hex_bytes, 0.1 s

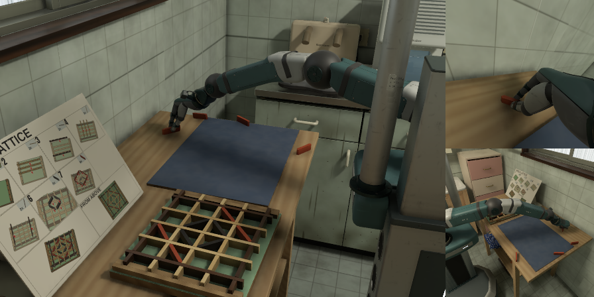R -161 631 1403, -44 89 -13, -41 -7 91, 0, tips 14 37 124, 17 54 126, 6 44 69. Base. Camera 662, 1 45 89, 100 -1 0

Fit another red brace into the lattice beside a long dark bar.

83F7EB757800800800FFF800800800800800800800800800800800800
